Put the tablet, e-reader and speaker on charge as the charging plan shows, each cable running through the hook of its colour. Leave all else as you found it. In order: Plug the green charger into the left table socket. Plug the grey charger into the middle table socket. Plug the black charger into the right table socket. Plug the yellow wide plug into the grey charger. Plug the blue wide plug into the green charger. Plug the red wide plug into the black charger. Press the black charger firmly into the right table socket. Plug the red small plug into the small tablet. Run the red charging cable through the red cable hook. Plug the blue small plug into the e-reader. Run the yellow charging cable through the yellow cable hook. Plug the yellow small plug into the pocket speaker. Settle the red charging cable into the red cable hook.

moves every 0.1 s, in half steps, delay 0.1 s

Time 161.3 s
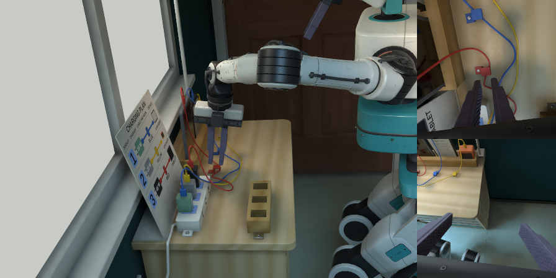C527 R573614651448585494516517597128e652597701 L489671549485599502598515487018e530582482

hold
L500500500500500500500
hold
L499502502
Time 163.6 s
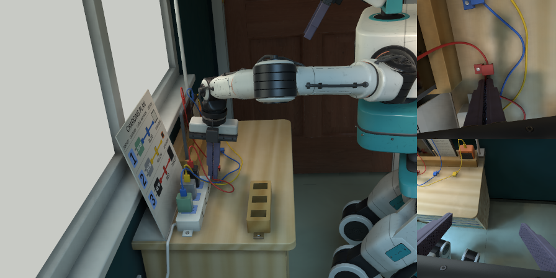C527 R573614651448585494516517597128e652596701 L487681545488599502599512488002e527589482

L501498485
L500500496
hold
hold
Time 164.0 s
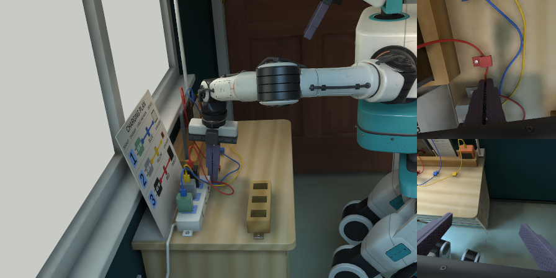C527 R573614651448585494516517597128e652596701 L487680542488599502598512487002e529590479

hold
L503490497500496500500
L508478497500494500500
L513478494500490500500
L515484493499486497500
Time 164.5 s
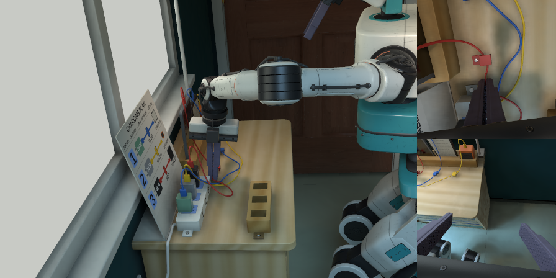C527 R573614651448585494516517597128e652596701 L488678542488599501599512489002e529589478

L514492490500484494500
L516498491500482494500
L516500491500482494500
L515502493500484494500e503494499
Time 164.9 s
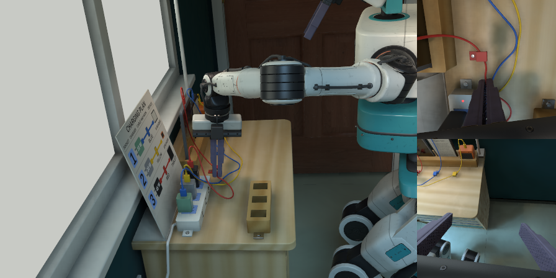C527 R573614651448585494516517597128e652596701 L491676540491600500600509501002e530588476

L513504494500484494500
L512506496500484496500
L514510497500486494500
L514512497500486494500
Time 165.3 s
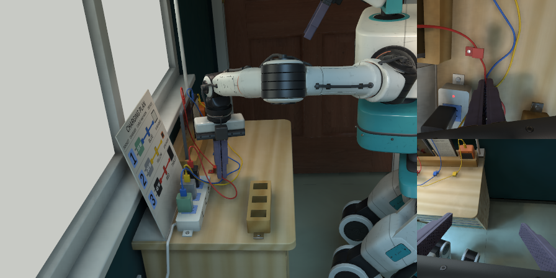C527 R573614651448585494516517597128e652597701 L494677539495600499599505514002e531588476

L510510497502486494500
L510508497501488496500
hold
L503502499501498498500
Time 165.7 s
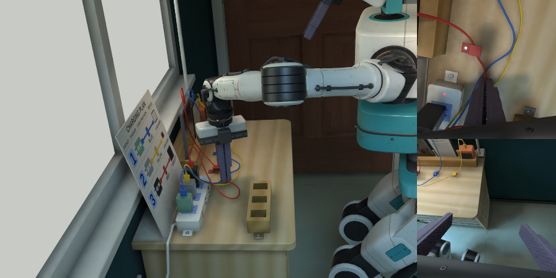C527 R573614651448585494516517597128e652597701 L497679538500600500597500524002e531589475

L500500500
hold
L500500500500500500512
hold
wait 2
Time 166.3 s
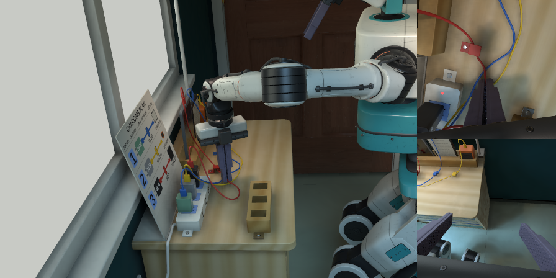C527 R573614651448585494516517597128e652597701 L497679538500600500597500525002e531589475

hold
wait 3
L500498500
hold
L500496500
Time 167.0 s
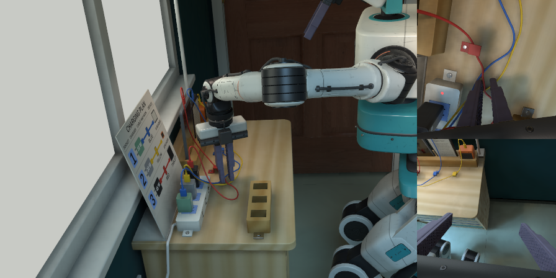C527 R573614651448585494516517597128e652597701 L497679538500600500597500525014e531589475

L500480500
L502460501
L511438500
L525424497e521466484
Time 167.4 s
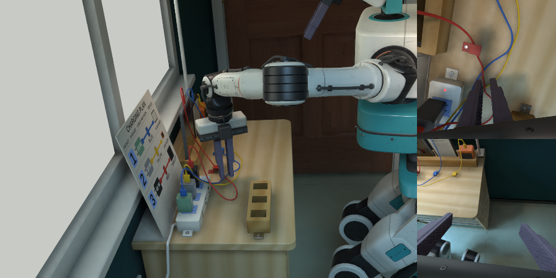C527 R573614651448585494516517597128e652597701 L497674538500600501597500525014e532588474

L554424499
L575432505498500499540
L570440529498500499540
L556444555498500499540
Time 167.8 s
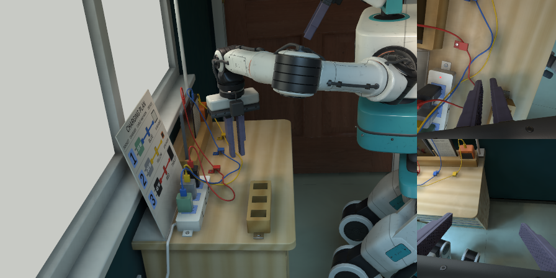C527 R573614651448585494516517597128e652597701 L508658538500600500597500525014e537581469

L543446572499500497540
L534448579501500498527e486454565
L530450580e489454569
L527452575e492462566
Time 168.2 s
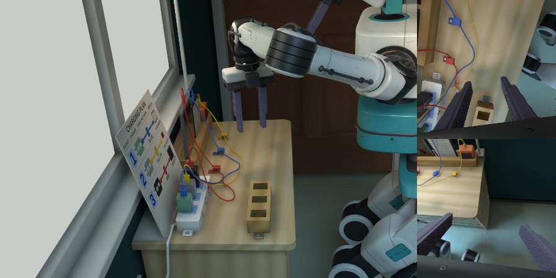C527 R573614651448585494516516597128e652597701 L518646553500600500597500525054e535572480

L521464557e496474550
L514476537
L508488518
hold
